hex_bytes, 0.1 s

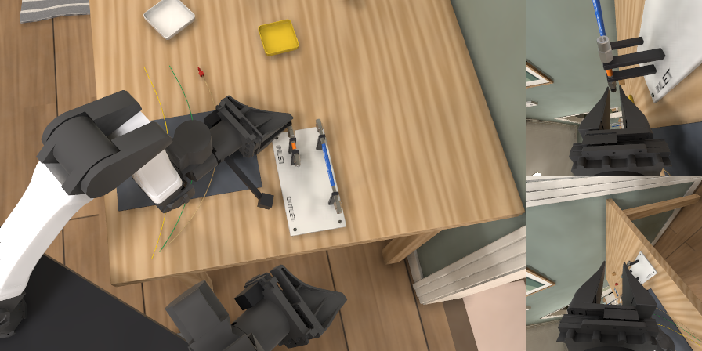R 90 741 74, 65 43 63, -49 87 -9, 30. L 33 851 403, 74 9 67, -10 99 -1, 17. Camera 912, -1 94 33, 100 1 0

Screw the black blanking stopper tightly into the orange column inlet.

80080080080080080099B7F980E7FA7607FE859C5C
